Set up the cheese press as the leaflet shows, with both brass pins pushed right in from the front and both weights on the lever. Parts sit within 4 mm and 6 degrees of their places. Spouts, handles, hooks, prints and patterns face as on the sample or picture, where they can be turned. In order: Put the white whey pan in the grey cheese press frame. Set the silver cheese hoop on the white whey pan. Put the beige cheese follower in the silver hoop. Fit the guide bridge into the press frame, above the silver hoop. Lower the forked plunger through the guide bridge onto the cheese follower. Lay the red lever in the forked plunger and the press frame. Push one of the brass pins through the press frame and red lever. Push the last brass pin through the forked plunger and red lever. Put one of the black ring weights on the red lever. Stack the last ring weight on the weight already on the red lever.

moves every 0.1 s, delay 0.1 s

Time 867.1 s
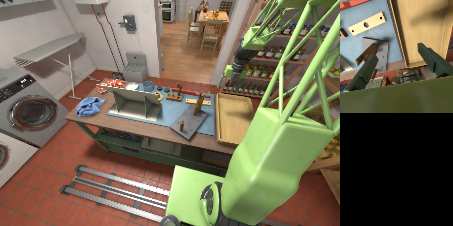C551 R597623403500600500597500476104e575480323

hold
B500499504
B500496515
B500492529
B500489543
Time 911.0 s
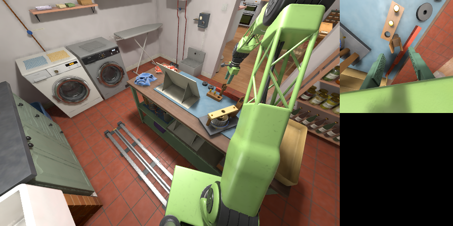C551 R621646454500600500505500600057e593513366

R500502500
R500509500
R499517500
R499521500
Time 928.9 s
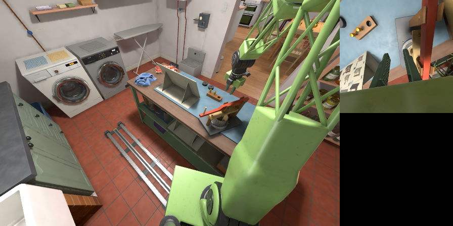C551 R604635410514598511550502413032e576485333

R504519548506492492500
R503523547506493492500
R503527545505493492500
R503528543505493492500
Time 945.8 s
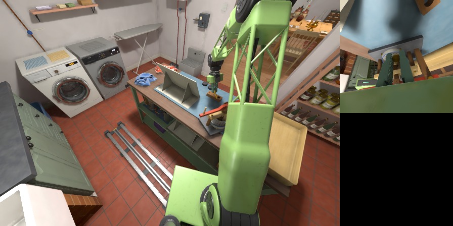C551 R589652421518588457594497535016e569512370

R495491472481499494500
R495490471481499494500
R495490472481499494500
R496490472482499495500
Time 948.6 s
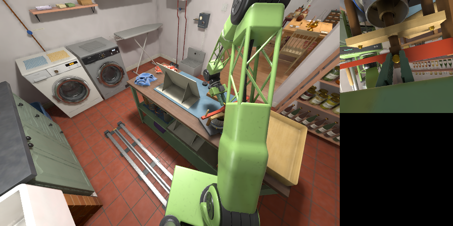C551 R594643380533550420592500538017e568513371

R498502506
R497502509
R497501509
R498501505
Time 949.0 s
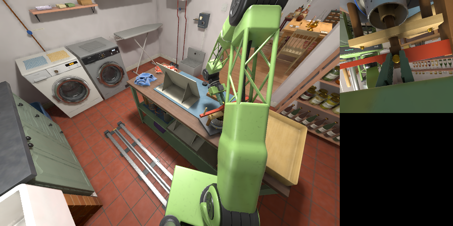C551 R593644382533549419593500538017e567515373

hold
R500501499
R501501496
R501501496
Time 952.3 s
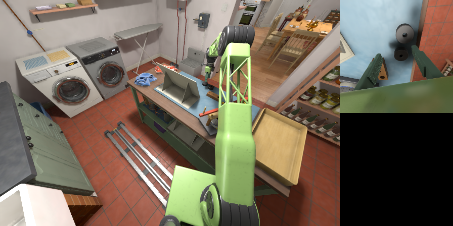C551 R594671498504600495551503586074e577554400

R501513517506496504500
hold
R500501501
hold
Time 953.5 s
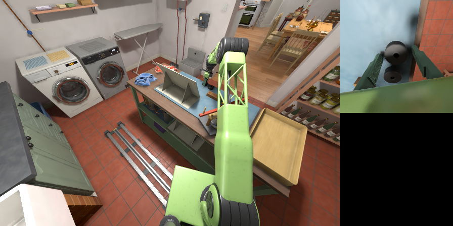C551 R594689503499600500549500587074e579565405

R500503500
R500500500
R500500500500500500472
hold
hold
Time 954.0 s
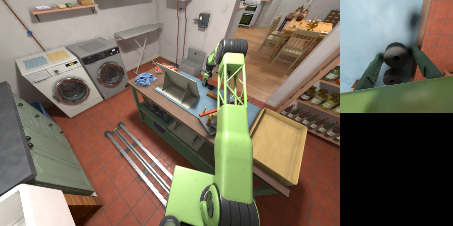C551 R594690503499600500549500587070e579566406

hold
hold
hold
hold
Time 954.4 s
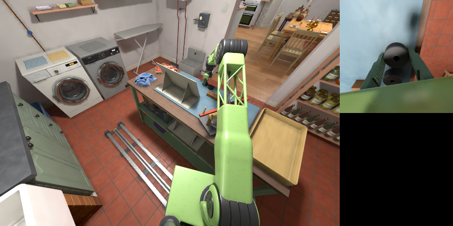C551 R594690503500600500549500587055e579566405

hold
R500489500
R499477499
R497469491501499500500
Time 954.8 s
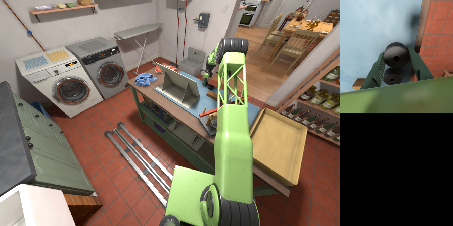C551 R594685503499600500549500587055e579563404

R495469482500498500500
R492470470500497500500
R489473460500497500500
R487475455500497500500
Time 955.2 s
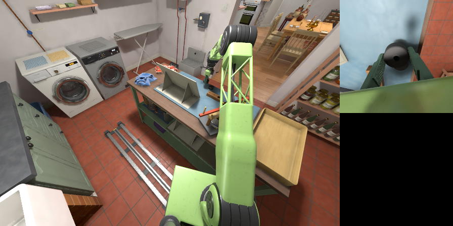C551 R590673490500600501545499589055e577545395

R487478454499496500500
R487479454499496500500
R487478454499497500500
R487478454499497500500
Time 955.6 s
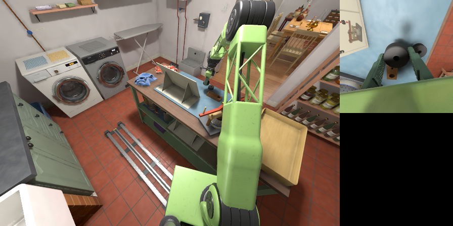C551 R584664470500600501540499592055e573526382

R487479454499497500500
R487479454499497500500
R487479454500497500500
R487479454500497500500
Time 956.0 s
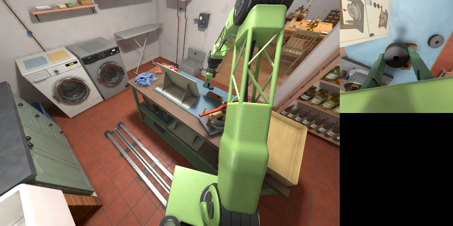C551 R579655449500600501536499593055e569510368

R487478454499496501500
R487479454499496501500
R487479454499497500500
R487478454499497500500
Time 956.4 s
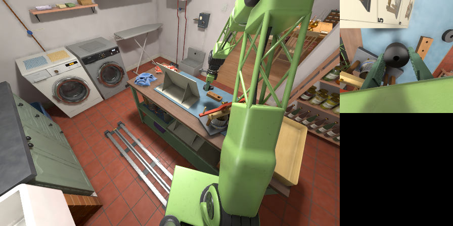C551 R573646429499600501531500595055e566496352

R487479455499497500500
R487479455500497500500
R487479455500496500500
R487478454499496500500
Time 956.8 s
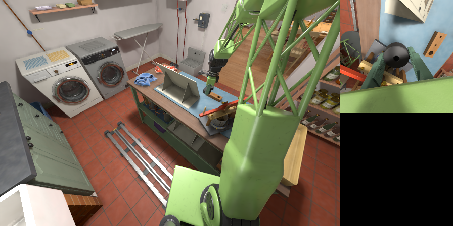C551 R567638408499600501525499597055e562485335

R487479455499497500500
R487478455500497500500
R487478455500497500500
R487479454499496501500
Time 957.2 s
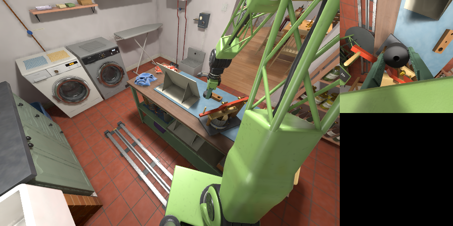C551 R561628388500600501521499598055e558475315

R487481454499496501500
R488483455500497500500
R488486458500497500500
R490494468
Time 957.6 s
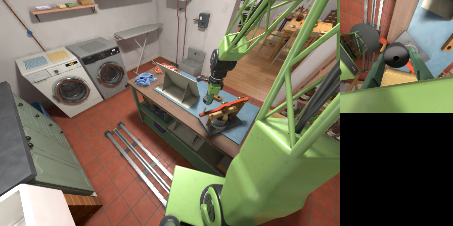C551 R556622368499600501515499599055e556468295

R494501480499498500500
R497503491
R499500497
hold
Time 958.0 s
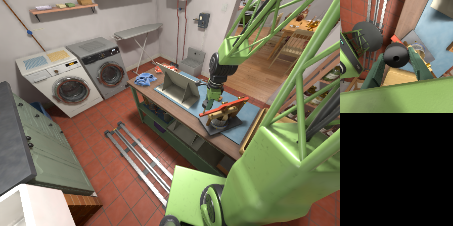C551 R554622362499600500514500599055e555467292

hold
R499504502
R499509503501500499500
R499511504
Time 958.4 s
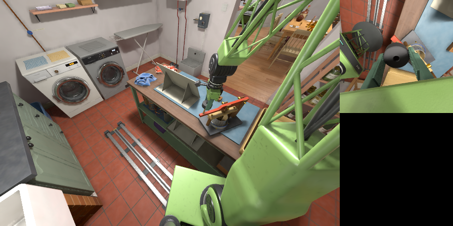C551 R554625363500600501514499599055e555468294

R499510501
R500512500
R500515499
R500517499
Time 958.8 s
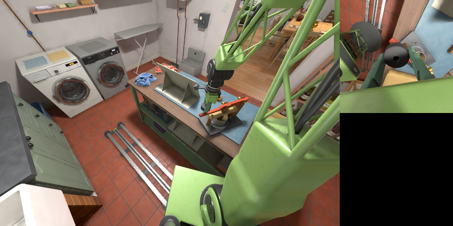C551 R553631363500600501514499599055e554470301

R501519500
R501519499
R501518499
R500513499
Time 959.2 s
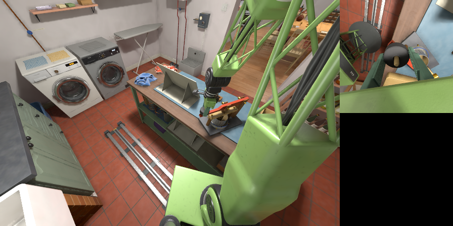C551 R554640363500600501514499599055e554473310

R500509500
R500504499
R500501500
hold
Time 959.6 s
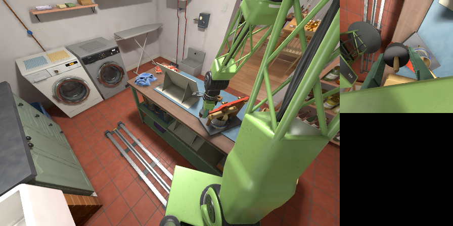C551 R554642363500600501514499599055e554474313

hold
R500502500500500500515
hold
R500501500
hold
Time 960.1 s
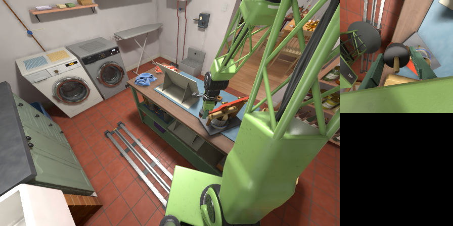C551 R554643363500600501514499599070e554474314

R500493500
R500482500
R501470501
R502461504
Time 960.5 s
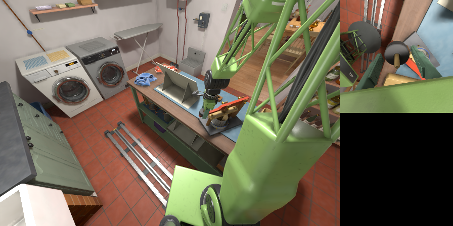C551 R554637363500600501514499599070e555471305

R506463515500501500504
R512473529
R517491542499501500500
R519507546500501500500
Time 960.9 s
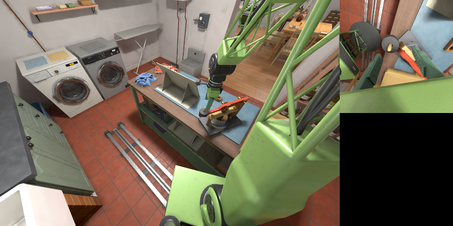C551 R558623372500600501515499599074e557470302

R520517546500501500500
R520519546
R520520546501501500500
R520520545
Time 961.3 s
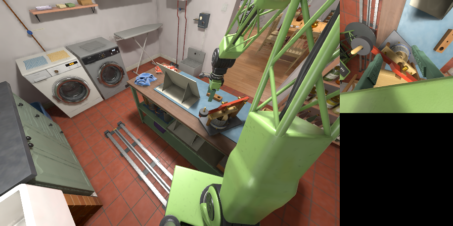C551 R566630393500600500516500599074e561478322

R520519545500501499500
R519519546500501499500
R519520546501501500500
R520520546501501500500
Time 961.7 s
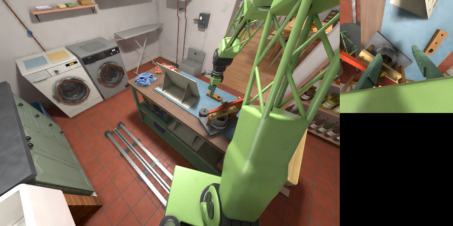C551 R575639413500600500518500598074e567489341

R519519546
R519519545500501500500
R520519545501502500500
R519520546
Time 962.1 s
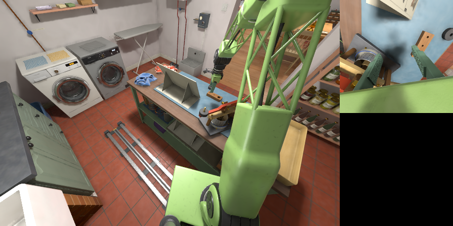C551 R584647433500600500519500598074e572501357

R519519546500501500500
R520519545500501500500
R520520545
R519519545501501500500
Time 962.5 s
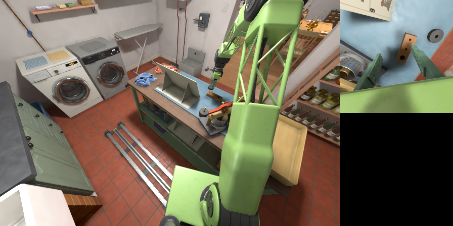C551 R593656454500600499521501598074e578516372

R519520546
R519521545501501499500
R518522543
R517523541501501500500
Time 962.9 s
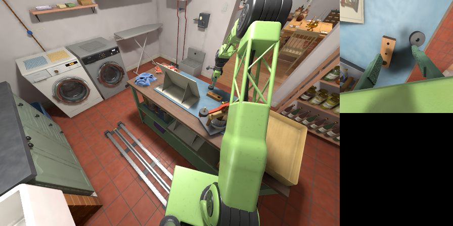C551 R601665474500600500522500597074e583533386

R515523534
R510521522500501500500
R504514511
R501506504
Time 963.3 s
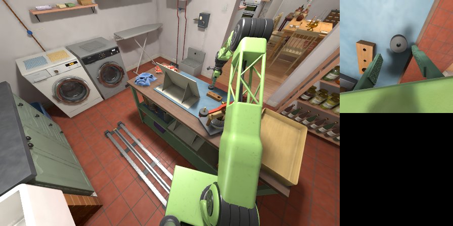C551 R607674486500600499524501597074e587546394

hold
hold
hold
R499510500501500500500
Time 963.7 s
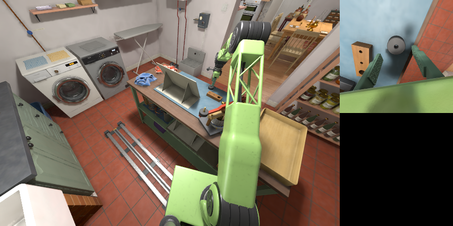C551 R607675487500600500524500597074e587546394

R498521500
R499525501
R500523500
R500521500
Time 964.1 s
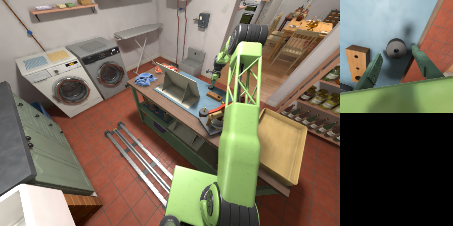C551 R606683487500600500524500597074e587551397

R500519500
R500511500
hold
hold
